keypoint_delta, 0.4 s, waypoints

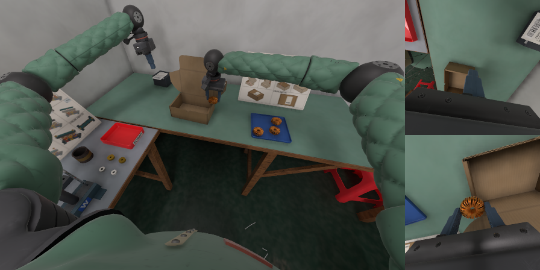R 61 428 655, 6 99 15, -95 1 32, 53. L -279 311 795, 17 98 -6, 30 0 95, 0. Base. Camera 551, 0 75 66, 100 0 0

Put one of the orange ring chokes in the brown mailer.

R362510558490499505509499498 L500500500501500504499500495 B500500500
